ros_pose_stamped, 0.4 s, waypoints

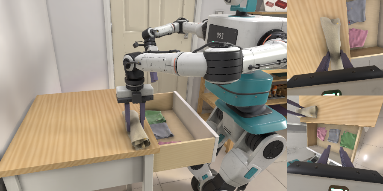R 345 -259 880, 0 53 -85, 0 -85 -53, 39. L 517 96 824, 0 0 -100, -100 -1 0, 41. Base. Camera 636 778 1270, -20 -89 -41, -98 22 0
right_pose: {position: {x: 0.3449, y: -0.2589, z: 0.8799}, orientation: {x: -0.961, y: 0.000, z: 0.001, w: 0.277}}
right_gripper: {position: 0.0389}
left_pose: {position: {x: 0.5166, y: 0.0961, z: 0.8238}, orientation: {x: -0.709, y: 0.705, z: -0.001, w: 0.001}}
left_gripper: {position: 0.0406}
base: {forward: 0.0000, left: 0.0000, turn_left: 0.000}

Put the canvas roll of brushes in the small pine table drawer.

left_pose: {position: {x: 0.5166, y: 0.0961, z: 0.8281}, orientation: {x: -0.710, y: 0.705, z: -0.002, w: 0.000}}
left_gripper: {position: 0.0360}
base: {forward: 0.0001, left: 0.0000, turn_left: 0.000}
